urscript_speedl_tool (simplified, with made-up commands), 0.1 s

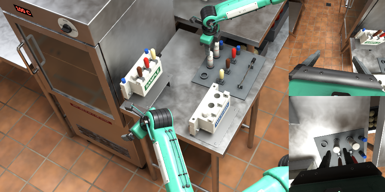R 100 1427 1289, 0 100 0, 51 0 86, 41. L -214 1232 778, -49 77 42, 65 0 76, 110. Camera 2398, -12 80 59, 99 15 0

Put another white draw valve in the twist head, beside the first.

right: speedl(in_tool([-0.003, -0.002, 0.080, 0.00, 0.00, 0.00]), a=5)
right: rq_move(161)
left: speedl(in_tool([0.000, 0.000, 0.000, 0.00, 0.00, 0.00]), a=5)
left: rq_move(0)
